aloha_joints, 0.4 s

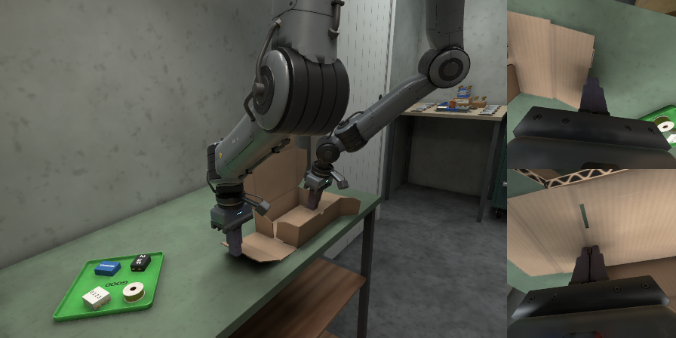R joints -9 14 -33 72 3 -44 33, 316 -175 18, 26 0 -97, 0 100 0, 6. L joints -9 15 -22 78 -22 -62 45, 298 201 49, 0 1 -100, -1 100 1, 0. Torso joints 772. Base. Camera -206 640 483, 66 -68 -32, -73 -68 -6
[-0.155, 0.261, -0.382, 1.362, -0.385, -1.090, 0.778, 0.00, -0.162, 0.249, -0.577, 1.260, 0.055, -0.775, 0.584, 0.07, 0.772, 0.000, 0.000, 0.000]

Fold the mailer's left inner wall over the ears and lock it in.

[-0.170, 0.232, -0.415, 1.447, -0.369, -1.169, 0.802, 0.00, -0.155, 0.239, -0.579, 1.226, 0.058, -0.752, 0.587, 0.00, 0.771, 0.000, 0.000, 0.000]
